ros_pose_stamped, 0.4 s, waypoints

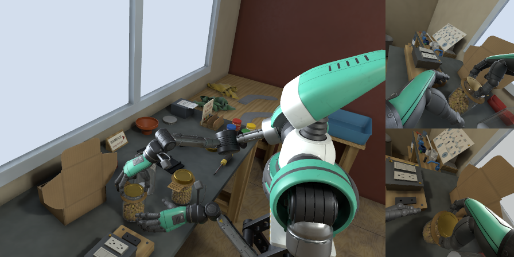R 546 46 131, 0 -1 -100, 86 50 0, 66, tips 15 6 124, 24 86 125, 6 88 125, -10 41 61, -21 40 56. L 468 71 90, 80 -46 -38, -50 -87 1, 96, tips 15 12 123, 21 -106 124, 4 -106 125, -13 -107 122, -28 -104 102. Base. Camera 232 819 862, 15 -86 -49, -97 -23 11
right_pose: {position: {x: 0.5457, y: 0.0456, z: 0.1306}, orientation: {x: 0.498, y: 0.867, z: -0.002, w: 0.002}}
right_gripper: {position: 0.0656}
right_thumb: {thumb_x: 0.0152, thumb_y: 0.0064, thumb_z: 0.1240}
right_index: {index_x: 0.0239, index_y: 0.0858, index_z: 0.1252}
right_middle: {middle_x: 0.0063, middle_y: 0.0883, middle_z: 0.1253}
right_ring: {ring_x: -0.0097, ring_y: 0.0410, ring_z: 0.0614}
right_little: {little_x: -0.0208, little_y: 0.0400, little_z: 0.0556}
left_pose: {position: {x: 0.4676, y: 0.0714, z: 0.0897}, orientation: {x: 0.803, y: -0.211, z: 0.538, w: 0.147}}
left_gripper: {position: 0.0960}
left_thumb: {thumb_x: 0.0151, thumb_y: 0.0120, thumb_z: 0.1231}
left_index: {index_x: 0.0211, index_y: -0.1057, index_z: 0.1242}
left_middle: {middle_x: 0.0040, middle_y: -0.1062, middle_z: 0.1253}
left_ring: {ring_x: -0.0125, ring_y: -0.1069, ring_z: 0.1216}
left_little: {little_x: -0.0281, little_y: -0.1044, little_z: 0.1022}
base: {forward: 0.0000, left: 0.0000, turn_left: 0.000}

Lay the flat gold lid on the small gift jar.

right_pose: {position: {x: 0.5484, y: 0.0435, z: 0.1278}, orientation: {x: 0.498, y: 0.867, z: -0.002, w: 0.002}}
right_gripper: {position: 0.0506}
right_thumb: {thumb_x: 0.0152, thumb_y: 0.0115, thumb_z: 0.1241}
right_index: {index_x: 0.0237, index_y: 0.0837, index_z: 0.1252}
right_middle: {middle_x: 0.0063, middle_y: 0.0857, middle_z: 0.1252}
right_ring: {ring_x: -0.0098, ring_y: 0.0411, ring_z: 0.0610}
right_little: {little_x: -0.0204, little_y: 0.0400, little_z: 0.0556}
left_pose: {position: {x: 0.4678, y: 0.0714, z: 0.0896}, orientation: {x: 0.803, y: -0.211, z: 0.538, w: 0.147}}
left_thumb: {thumb_x: 0.0150, thumb_y: 0.0119, thumb_z: 0.1231}
left_index: {index_x: 0.0211, index_y: -0.1056, index_z: 0.1242}
base: {forward: 0.0000, left: 0.0001, turn_left: 0.000}
